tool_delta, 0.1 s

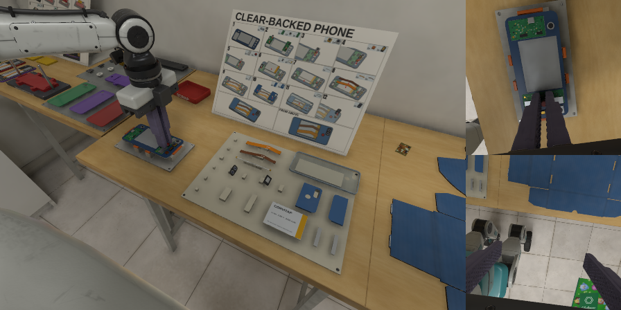R 367 87 -39, 0 100 0, 88 0 -47, 128. L -177 392 433, 0 100 0, 47 0 88, 8. Base. Head 28 46. Camera 1286, 0 72 70, 100 0 0

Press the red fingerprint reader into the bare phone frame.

R500500500 L500500511500500500492 B500500500
